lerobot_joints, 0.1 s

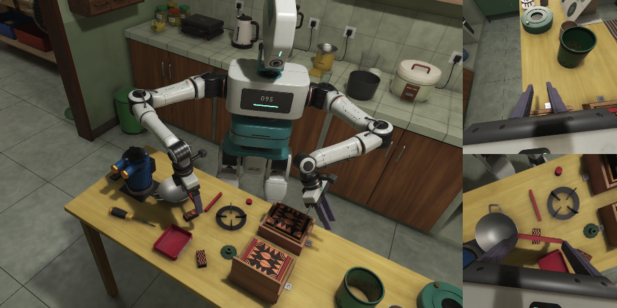R joints 91 54 -96 98 -81 84 -82, 452 -250 121, -10 14 -99, 82 58 0, 119. L joints 94 34 -103 102 -115 102 132, 514 264 145, 25 52 -82, 90 -44 0, 36. Torso joints 356. Base. Camera 1266 -99 1056, -76 -1 -65, -8 99 7
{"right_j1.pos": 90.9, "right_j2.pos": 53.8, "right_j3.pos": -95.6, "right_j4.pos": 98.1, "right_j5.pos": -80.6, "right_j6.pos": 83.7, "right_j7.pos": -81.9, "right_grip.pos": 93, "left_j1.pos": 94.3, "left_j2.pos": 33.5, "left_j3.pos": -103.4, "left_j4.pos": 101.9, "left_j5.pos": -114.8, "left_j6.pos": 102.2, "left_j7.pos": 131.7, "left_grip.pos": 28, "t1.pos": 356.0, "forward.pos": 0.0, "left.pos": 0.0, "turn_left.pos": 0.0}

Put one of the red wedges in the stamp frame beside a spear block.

{"right_j1.pos": 90.7, "right_j2.pos": 50.1, "right_j3.pos": -94.8, "right_j4.pos": 101.3, "right_j5.pos": -81.1, "right_j6.pos": 81.3, "right_j7.pos": -65.6, "right_grip.pos": 85, "left_j1.pos": 95.2, "left_j2.pos": 38.2, "left_j3.pos": -103.6, "left_j4.pos": 105.0, "left_j5.pos": -115.3, "left_j6.pos": 102.1, "left_j7.pos": 130.0, "left_grip.pos": 28, "t1.pos": 356.0, "forward.pos": 0.0, "left.pos": 0.0, "turn_left.pos": 0.0}
